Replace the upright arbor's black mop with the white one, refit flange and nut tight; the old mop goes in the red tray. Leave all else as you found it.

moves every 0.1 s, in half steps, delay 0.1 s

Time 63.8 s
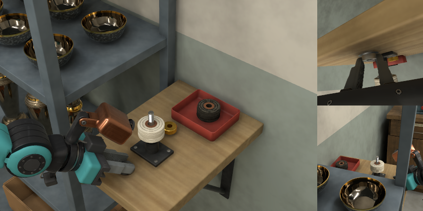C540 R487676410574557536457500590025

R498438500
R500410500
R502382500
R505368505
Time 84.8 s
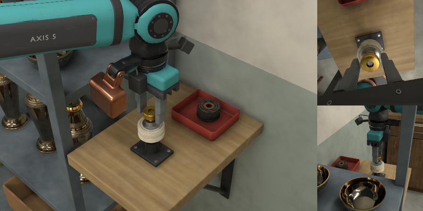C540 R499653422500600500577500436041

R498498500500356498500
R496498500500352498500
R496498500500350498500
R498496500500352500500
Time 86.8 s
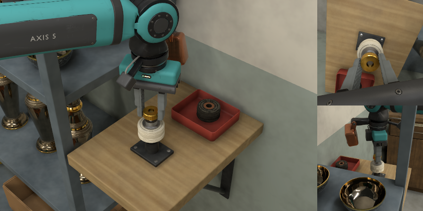C540 R499653422500600500405500533033

R498498500500646500500
R498498500500648500490
R498498500500648500500
R498498500500648500500
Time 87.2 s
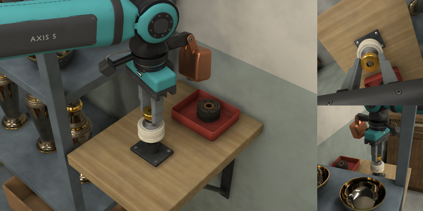C540 R499653422500600500454500589033

R498498500500648500500
R498498500500650500500
R498498500500650500500
R498498500500650500500
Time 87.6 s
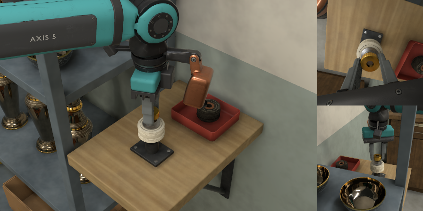C540 R499653422500600500535500594032

R498498500500648500500
R498498500500648500500
R498498500500648500500
R498498500500650500500
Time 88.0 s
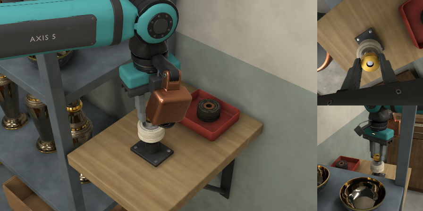C540 R499653422500600500593500537032

R498498500500650500500
R498498500500644500500
R498498500500618500500
R500498500500586500500
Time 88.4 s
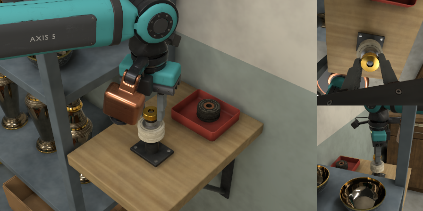C540 R499653422500600500590500457032

R500498500500550500500
hold
hold
hold
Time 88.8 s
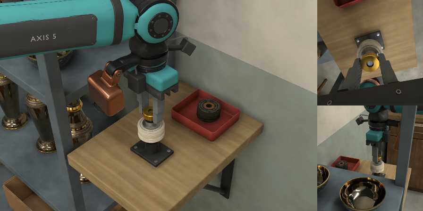C540 R499653422500600500567500425032

hold
R498498500500500500500
hold
hold
hold
R498498500500500500500
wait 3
R498498500500494500510
R498498500502462500509
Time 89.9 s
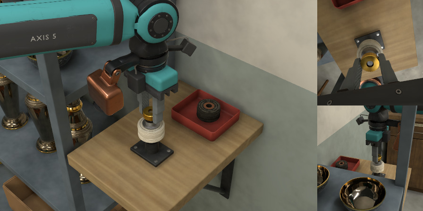C540 R499653422500600499566500425032

R500496500502424500500
R498496500502388500500
R498496500500366500500
R498498500500356498500
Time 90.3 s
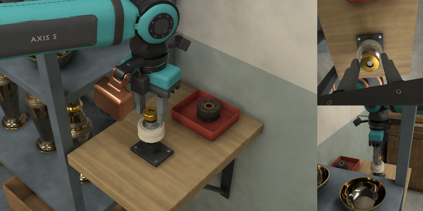C540 R499653422500600500586500450041

R498498500500352498500
R498498500500352498500
R498498500500352498500
R498498500500352500500
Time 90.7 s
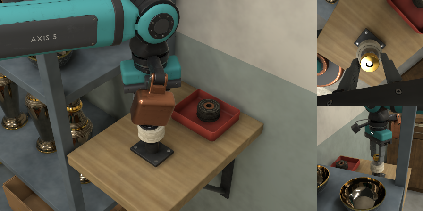C540 R499653422500600500596500528041

R498498500500350500500
R498496500500350500500
R496496500500350498500
R496496500500352498500
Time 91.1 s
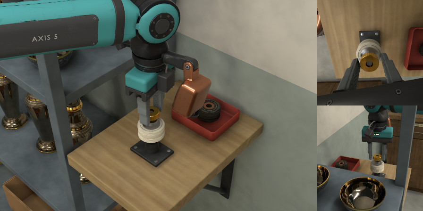C540 R499654422499600500544500590041

R496498500500352498500
R498498500500352500500
R498498498500352500500
R498498498500352500500
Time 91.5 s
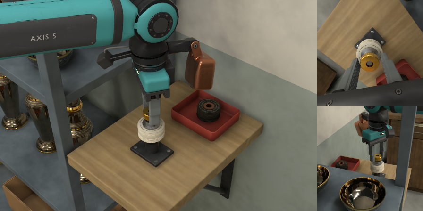C540 R499653422500600500463500593041

R498498498502356500500
R498498500502382500500
R498496500502420500485
R498496500500488500500
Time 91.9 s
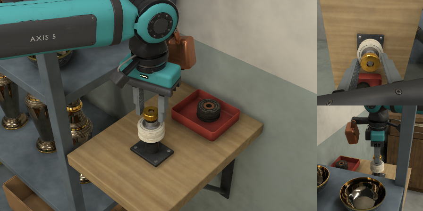C540 R499653422500600500408500538041

R498496500500550500500
R498498500500602500500
R498498500500630500500
R498498500500644500500
